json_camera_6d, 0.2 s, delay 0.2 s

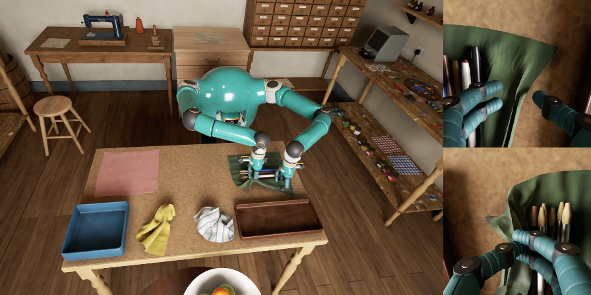R 145 137 1224, -7 72 69, -13 -70 71, 0, tips 0 1 141, 12 3 144, -12 3 144. L 281 171 1239, -9 70 71, 13 71 -69, 36, tips 0 27 146, 12 -26 147, -12 -25 147. Base. Camera 1000, 7 -72 -69
{"right": {"position": [0.145, 0.137, 1.224], "rotation": [-0.990, 0.037, -0.139, -0.126, -0.697, 0.706], "gripper": 0.000, "thumb": [0.000, 0.001, 0.141], "index": [0.012, 0.003, 0.144], "middle": [-0.012, 0.003, 0.144]}, "left": {"position": [0.281, 0.171, 1.239], "rotation": [0.987, -0.036, 0.156, 0.134, 0.713, -0.688], "gripper": 0.036, "thumb": [0.000, 0.027, 0.146], "index": [0.012, -0.026, 0.147], "middle": [-0.012, -0.025, 0.147]}, "base": [0.000, 0.000, 0.000]}

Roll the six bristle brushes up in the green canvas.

{"right": {"position": [0.145, 0.137, 1.224], "rotation": [-0.990, 0.038, -0.139, -0.126, -0.697, 0.706], "gripper": 0.000, "thumb": [0.000, 0.008, 0.137], "index": [0.012, -0.005, 0.140], "middle": [-0.012, -0.004, 0.141]}, "left": {"position": [0.281, 0.188, 1.246], "rotation": [0.987, -0.036, 0.155, 0.134, 0.712, -0.689], "gripper": 0.042, "thumb": [0.000, 0.031, 0.146], "index": [0.012, -0.029, 0.147], "middle": [-0.012, -0.029, 0.147]}, "base": [0.000, 0.000, 0.000]}
